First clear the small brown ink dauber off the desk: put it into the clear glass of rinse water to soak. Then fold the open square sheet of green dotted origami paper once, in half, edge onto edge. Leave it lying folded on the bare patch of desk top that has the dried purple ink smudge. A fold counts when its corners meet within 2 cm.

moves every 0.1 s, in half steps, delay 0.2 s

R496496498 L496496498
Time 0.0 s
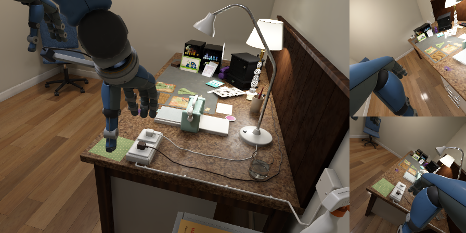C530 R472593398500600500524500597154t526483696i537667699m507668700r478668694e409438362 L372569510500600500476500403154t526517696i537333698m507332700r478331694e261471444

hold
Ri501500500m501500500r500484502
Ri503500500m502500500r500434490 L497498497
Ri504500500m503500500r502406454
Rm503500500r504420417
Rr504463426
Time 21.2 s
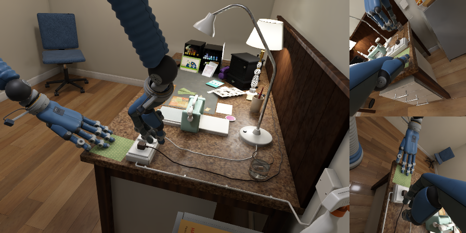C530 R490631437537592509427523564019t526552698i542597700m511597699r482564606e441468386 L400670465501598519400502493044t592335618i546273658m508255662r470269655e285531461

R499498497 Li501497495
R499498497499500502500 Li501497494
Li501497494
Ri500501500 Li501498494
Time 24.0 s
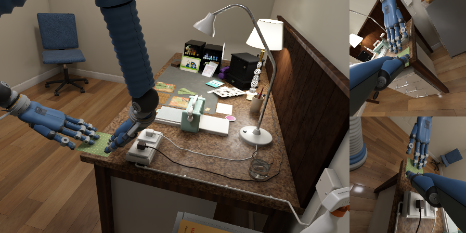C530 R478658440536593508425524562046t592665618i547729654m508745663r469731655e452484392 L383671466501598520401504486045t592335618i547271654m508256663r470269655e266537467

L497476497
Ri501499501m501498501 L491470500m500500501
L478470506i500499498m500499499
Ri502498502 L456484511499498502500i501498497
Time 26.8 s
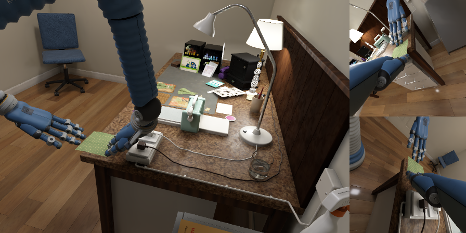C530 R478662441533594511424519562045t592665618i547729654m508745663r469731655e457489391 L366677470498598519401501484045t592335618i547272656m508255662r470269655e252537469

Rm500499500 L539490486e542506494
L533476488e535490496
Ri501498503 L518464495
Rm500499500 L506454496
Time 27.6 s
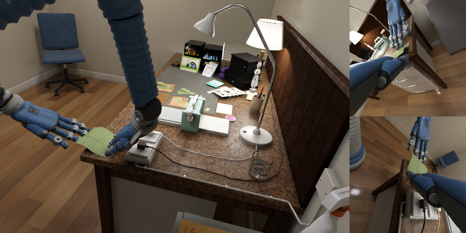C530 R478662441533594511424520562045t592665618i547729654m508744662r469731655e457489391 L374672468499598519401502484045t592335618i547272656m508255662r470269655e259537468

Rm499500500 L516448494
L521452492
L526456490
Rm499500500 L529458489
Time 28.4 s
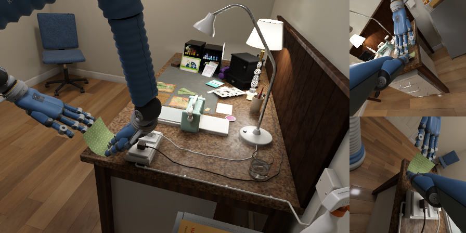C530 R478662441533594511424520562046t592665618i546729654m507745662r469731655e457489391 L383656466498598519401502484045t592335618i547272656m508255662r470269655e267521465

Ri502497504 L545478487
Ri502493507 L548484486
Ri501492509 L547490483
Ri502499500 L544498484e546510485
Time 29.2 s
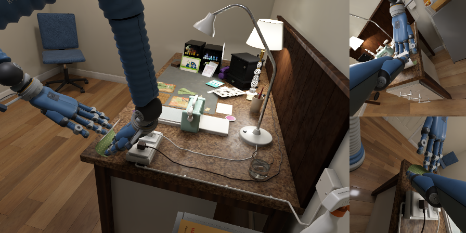C530 R478661441532594512424518562044t592665618i546726658m507745663r469731655e457489391 L399653462497598519401501484045t592335618i547272656m508255662r470269655e284516459

Ri503502495 L485544500e494558513
L479546502e490558513
Ri502501495 L479546504e489552510
Ri502500497m500501499 L481546505e492548508
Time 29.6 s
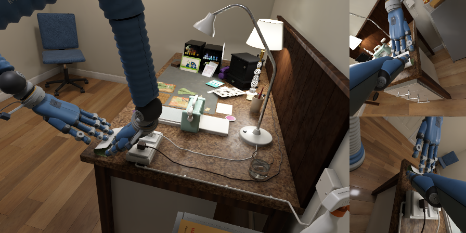C530 R478662441533594511424519562046t592665618i547729654m507745663r469731655e457489391 L399661462498598519401501484045t592335618i547272656m508255662r470269655e284524460

Ri501499499m501500499 L487542501e498544504
Ri499497504m501498501 L494534499e506540501
Ri498498505 L495522498
Ri498500503m502497503
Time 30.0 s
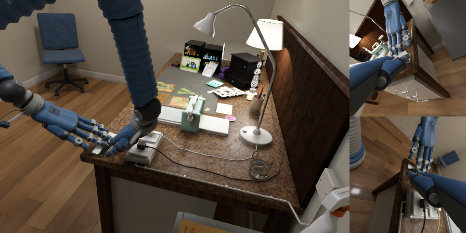C530 R478662441534593511424520562046t592665618i549729651m507747660r469731655e457489391 L397669462499598519401502484045t592335618i547272656m508255662r470269655e282532462

Ri498499503 L496502498i501496495
Ri499498503 Li501496494
Ri499499502 Li501496494
Li500498497
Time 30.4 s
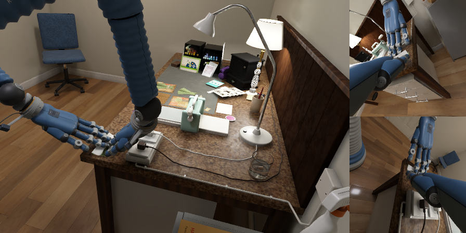C530 R478662440533594511424520562045t592665618i547729654m508744662r469731655e457489391 L397671462500598519401503484047t592335618i547269652m508255662r470269655e280537463

Rm501500501
hold
R501496498
R501488498i500499502 Li500498495m501501501
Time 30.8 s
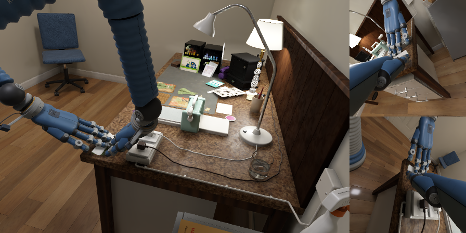C530 R478662440533594511424520562046t592665618i546729654m508745662r469731655e457489391 L397671462499598519401503484047t592335618i547270653m507255662r470269655e280536463

R505480498496500494500 Li500498495
R521478496i501499501
R534482493499498497500i501502497 Li501497494m501501502
R533480495i501502497m499500499 Li501496492
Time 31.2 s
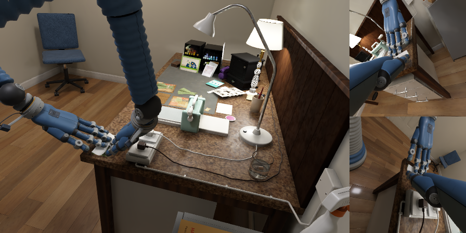C530 R479660440535593510424521561045t592665618i546729656m509744663r469731655e456488391 L397671463500598519401503484046t592335618i547270654m507255662r470269655e280536463

R519482497500498500500i500500499 Li501495490
R495492502501498507500i500499501m499501499 Li500497495
R478508506503500514500 Li499503505
R470524504504500521500 Li499504507
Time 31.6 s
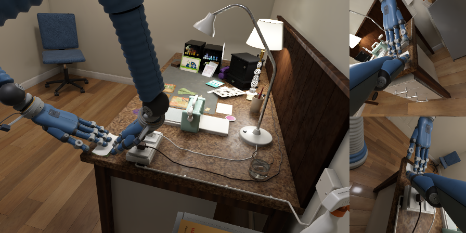C530 R484657440534593511423521560045t592665618i547729654m508744662r469731655e455487392 L397671462500598520401503484048t592335618i548266646m508255662r470269655e280536463

R470532504506500522500 Li499505507
R477534503506500516500e534558502
R484532502e527550503
R491528500501502503500e519544506
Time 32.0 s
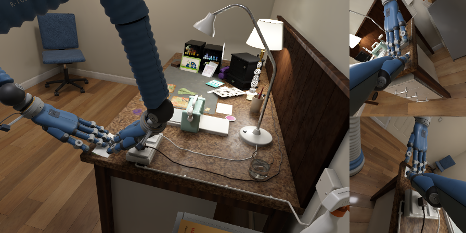C530 R479662441522597513421509560046t592665618i547729654m508745662r469731655e458493393 L397671463500598520401503484046t592335618i547270653m508255662r470269655e280536463

R495524498e511538509 L495496498
R496514498e507532510 L492480494m501502502
L487466485i501500500m501502501
L470468463499500502500
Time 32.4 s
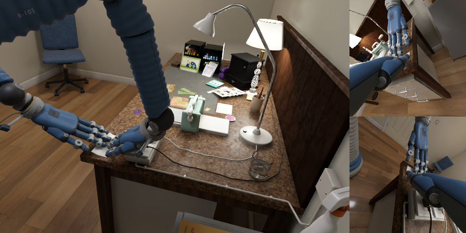C530 R477668442518597514421506561046t592665618i546730654m507746661r469731655e462499393 L396671463500598520401503484046t592335618i546271654m508255663r470269655e280536463

Rm501498502 L453484447499498502500m500499498
R499500497498500495500i501498502 L451506443499498502500e479518508
L461520459m499498499
Ri501498502m501498503 L478532475
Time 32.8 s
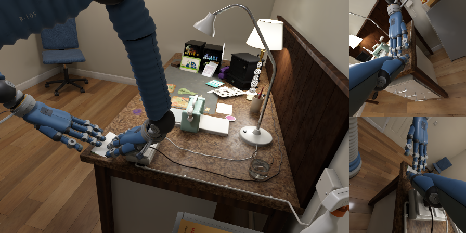C530 R477668442517597515421504561047t592665618i546730653m507746661r469731655e463500392 L391666456499598519401503483045t592335618i547271654m508257663r470269655e277532464

L490534489
Ri501498502 L497522497
L496508498m501502502
Ri501498503m501497503 L497484503
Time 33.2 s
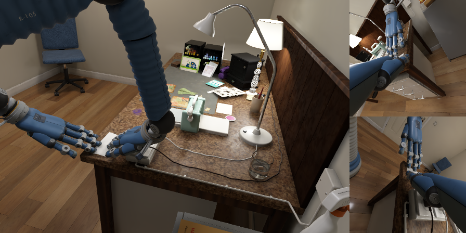C530 R477668442517597516421504561046t592665618i547730653m508746662r469731655e463500392 L388671452499598519402503483047t592335618i547270654m507253661r470269655e274538465

L499468513i500501501m501503503
L508468541i500501501e518454493
L515478570m500501501e521466492
Ri500498502 L521490592m500499499
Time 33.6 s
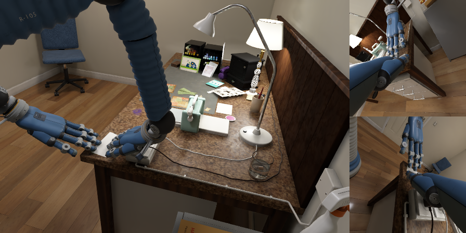C530 R477668442517597516421504561046t592665618i547729654m508745662r469731655e464500391 L388669453499598519401503483045t592335618i547271654m508256663r470269655e274537465

Ri500497502 L521494592
L518500573501498498500
L511510551
Rm501498502 L504522526
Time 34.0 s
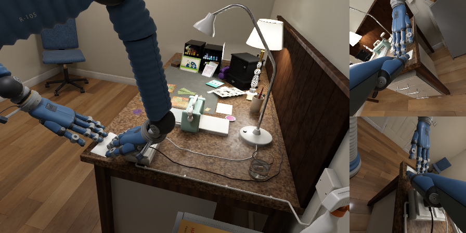C530 R477668442517597516421504561045t592665618i547729654m508745662r469731655e463501391 L392668469497598518401500483045t592335618i547271655m508255662r470269655e278530463

L500528511e505548502
L495524502
Ri500499503
Lm499502502
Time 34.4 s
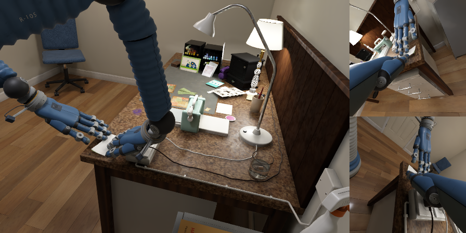C530 R477668442517597516421504561045t592665618i547728654m508745662r469731655e464500391 L394671474499598519401502483047t592335618i548269652m508254661r470269655e279532463

Li498503503
Li499503504
Ri500498502 Lm499502503
L493504497i499503504m499502503
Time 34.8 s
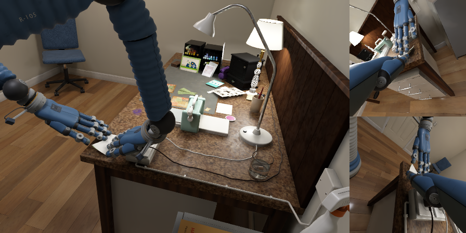C530 R477668442517597516421504561046t592665618i547729654m508744662r469731655e463500391 L394672474500598519401504483047t592335618i547270653m508254661r470269655e277536464

Ri500497502
L493498497m500503503
L492476499i499503503
R500500500496502494500 L485454500i499503503
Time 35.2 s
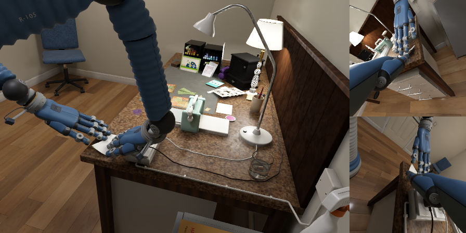C530 R477668442517597516421504561045t592665618i547729654m508744663r469731655e463501391 L394672474501598520401504483046t592335618i547270654m508255662r470269655e277536464

R495500511496514494500 L471440502
R488500523496530494500m501499502 L452442505i501499499m500499498
R483500534496540494500 L436448511i501498498m500498498e466444503
R479500537496542494500 L430452515i501498498e457446503
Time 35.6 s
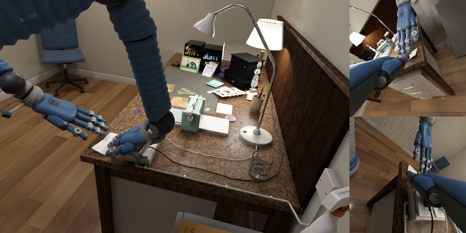C530 R476668443517597515424503565045t592665618i547728654m508745662r469731655e464500391 L391664475499598520402503483043t592335618i546274657m508257664r470269655e276529464

R479500539496540494500 L427454516e454446501
R475500542495540496500 L428454514e460446498
R474500543495540496500i500498503m499497503 L427456512
R471500546495542496500 L433458512
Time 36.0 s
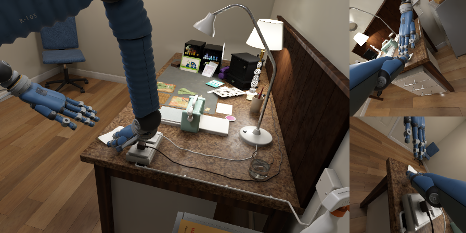C530 R473668451521597510443504582046t592665618i547729654m509746662r469731655e465499389 L379655478500598520402503483045t592335618i547272655m508255662r470269655e265520465

R468500549495540496500i500499503 L453472508
R465502555493540495500i500499502
R465502561493540495500
R464502563493540495500i500501499
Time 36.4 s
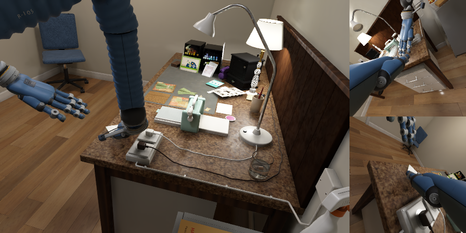C530 R468668459522598504467503594045t592665618i547729655m508744663r469731655e457498396 L369648481500598520402503482045t592335618i547271655m508255662r470269655e254512465

R465502559493536495500i500501498
R468502558493532495500
R471502557493530497500i500502496m501499501
R471502557493528497500i500502497
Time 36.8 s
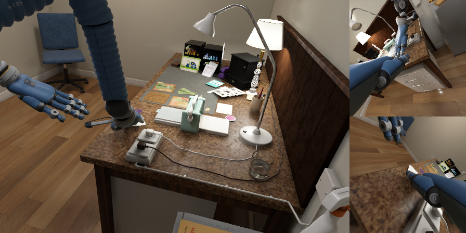C530 R462668471522598499491503600045t592665618i547729655m507744663r469731655e439497411 L369649480498598519402502483045t592335618i547271655m508255662r470269655e255510465

R469502556493528497500i501502496m501500500
R470502553493526497500i501502496
R478502534i501502495
R488502512493506497500i502504492
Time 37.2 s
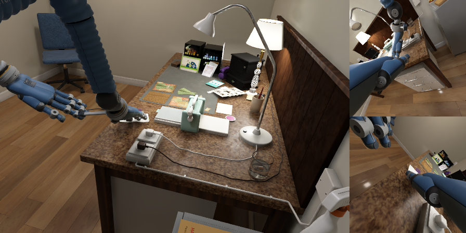C530 R457668481521598495510503599045t592665618i546728656m507744663r469731655e422499421 L369649480498598519402501482045t592335618i547271655m508255662r470269655e256510465

Ri502505490
R497500497i501501498
Ri499497505m502498502
Ri499497506m502498503
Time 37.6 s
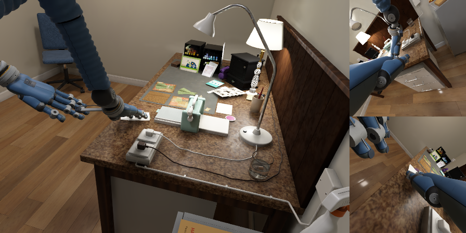C530 R456669484522597493515504599048t592665618i548733646m507746661r469731655e412501425 L369649480498598519402502482045t592335618i547271655m508255662r470269655e256510464

Ri499497505
hold
Rm502497504
R497496497i499498503
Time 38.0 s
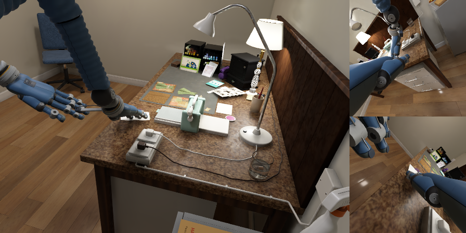C530 R456669484522597493515504599047t592665618i547730652m507746661r469731655e411501425 L369649480498598519402502482045t592335618i547271655m508255662r470269655e256510465

R497482497m503497503
R497464497m503497503
R495448491i500499501m502497502
R490438483i500500499m499501499
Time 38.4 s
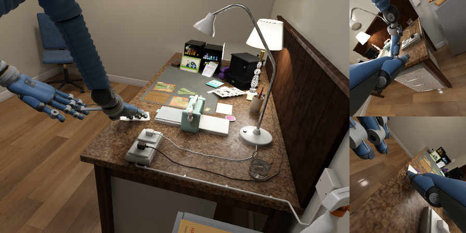C530 R456666484522597492515505599044t592665618i546728655m510743665r469731655e411499424 L369649480498598519402502482045t592335618i547271655m508255662r470269655e256510465

R482432466m498502497
R475428452
R471426441
R470424439i500501500
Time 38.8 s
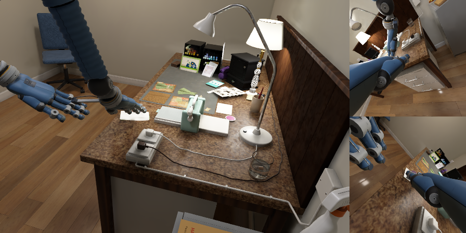C530 R454657480522597492515505599045t592665618i546728655m508744663r469731655e410491420 L369649480498598519402501482045t592335618i547271655m508255662r470269655e256510465

R469422436
R473428442
R481452459
R491478481
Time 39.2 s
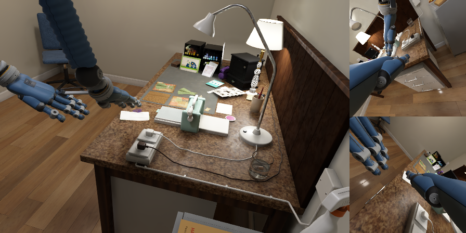C530 R449643469523597493514504599046t592665618i547729654m508744662r469731655e405477413 L369649480498598519402501482045t592335618i547271655m508255662r470269655e256510464

hold
hold
hold
R500526530500506500500
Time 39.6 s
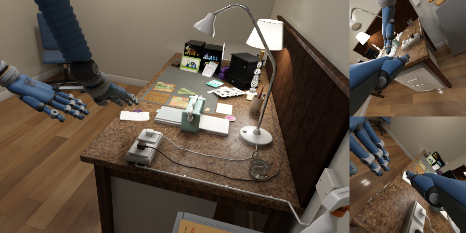C530 R447639466522597491515506599045t592665618i547729654m508744662r469731655e404471409 L369649480498598519402502482045t592335618i547271655m508255662r470269655e256510464

R505558563500510500500
R507582588497514501500
R507584588500512500500
R504574570503510499500
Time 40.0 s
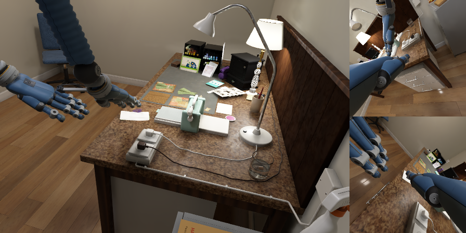C530 R448646473521597489519507598045t592665618i547729654m508744662r469731655e403476413 L369648480498598519402502482045t592335618i547271655m508255662r470269655e255510465

R500566546505506498500
R498558523
R496552509
R497542501
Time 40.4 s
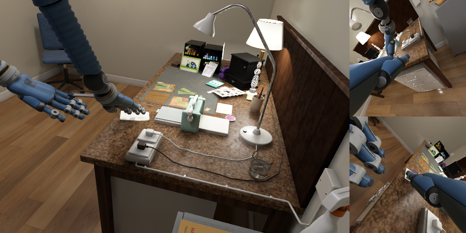C530 R449660485519597485525510596045t592665618i547729654m508744662r469731655e401492423 L369649480498598519402502482045t592335618i547271655m508255662r470269655e255510465

R496532500505502498500
R491516516503510499500
R481510529500518500500m500500501
R476504544498522499500i501498501
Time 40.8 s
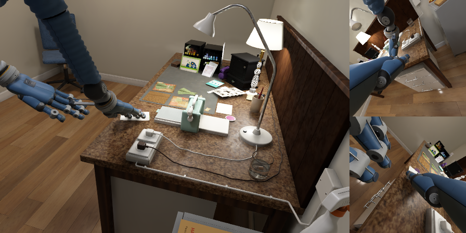C530 R449667486520597488526507596046t592665618i546730654m508745661r469731655e400500427 L369649480498598519402502482045t592335618i547271655m508255662r470269655e255510465

R473504547496522500500m500499502
R473502547494522499500m500498503
R474502543496520500500
R480502531496512500500i502498502m500497504
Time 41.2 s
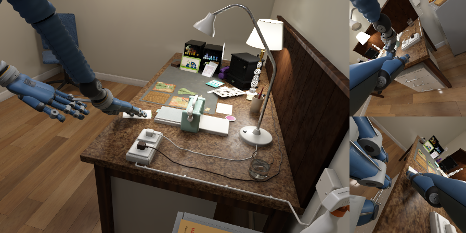C530 R446668494518598487540505592047t592665618i546729653m508747660r469731655e389506430 L369649480498598519402502482045t592335618i547271655m508255662r470269655e256510465

hold
Ri503499502m500496504
L499496497
hold
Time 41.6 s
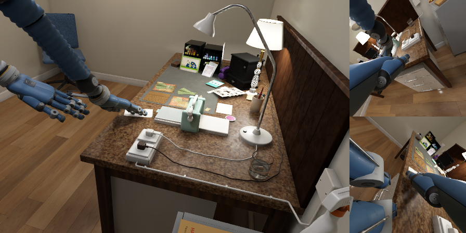C530 R443668499517597485547505588046t592665618i546728654m507746662r469731655e378511431 L369649480498598519402502482045t592335618i547271655m508255662r470269655e256510464

R496504494495500502500m501497502
R496500494
R495486496
R496468494
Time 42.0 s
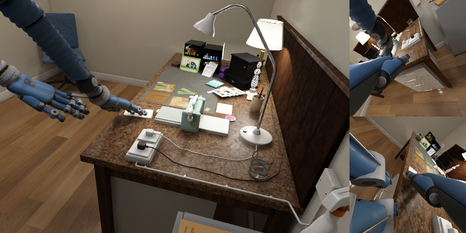C530 R443668499518597486547504588045t592665618i548729654m507744662r469731655e377511431 L369649480498598519402502482045t592335618i547271655m508255662r470269655e256510464

R495452491i500499501m501499502
R492440483i499500500m500502499
R486432468i498501499
R482428451
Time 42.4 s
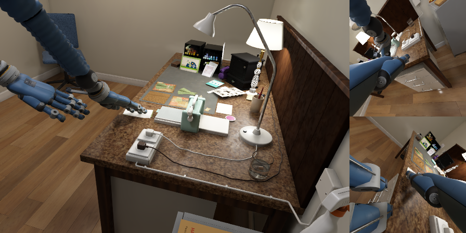C530 R443663498517597484547506588044t592665618i549728655m508742664r469731655e377507430 L369649480498598519402502482045t592335618i547271655m508255662r470269655e256510464

R478424440m500501499
R476422435
R476422435
R477426438
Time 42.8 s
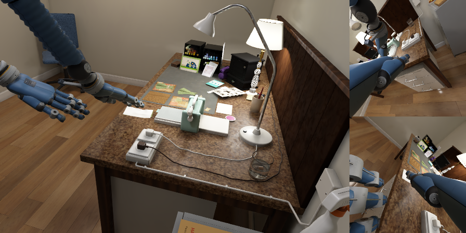C530 R440650490518597485546505588046t592665618i547729654m508745663r469731655e375494425 L369649480498598519402501482045t592335618i547271655m508255662r470269655e256509464

R484450458
R492474479
hold
hold
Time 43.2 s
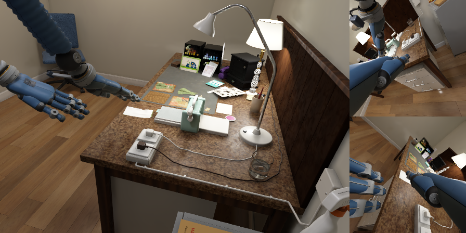C530 R436639480518597486546505588046t592665618i547729654m508745662r469731655e371480417 L369648480498598519402502482045t592335618i547271655m508255662r470269655e256509464

hold
hold
hold
hold
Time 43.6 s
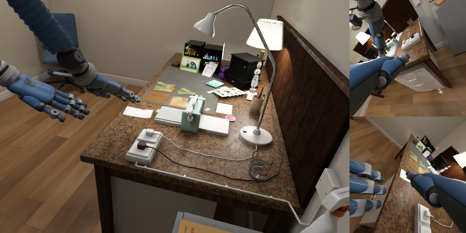C530 R436639480517597483547507588046t592665618i547729654m508745662r469731655e372479417 L369649480498598519402502482045t592335618i547271655m508255662r470269655e256510464

hold
hold
hold
hold
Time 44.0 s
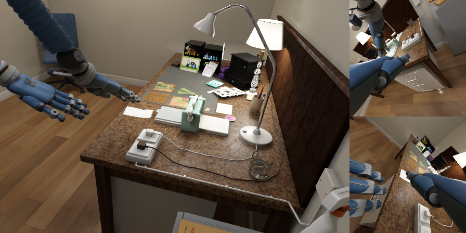C530 R436639480517597483547507588046t592665618i547729654m508745662r469731655e372479417 L369649480498598519402502482045t592335618i547271655m508255662r470269655e256510464

hold
hold
hold
hold
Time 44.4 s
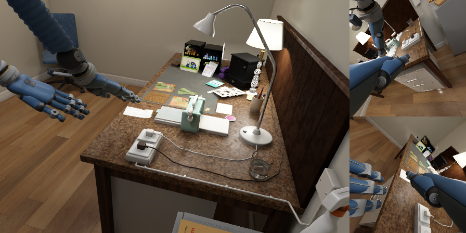C530 R436639480517597483547507588046t592665618i547729654m508745662r469731655e372479417 L369649480498598519402502482045t592335618i547271655m508255662r470269655e256510464

done
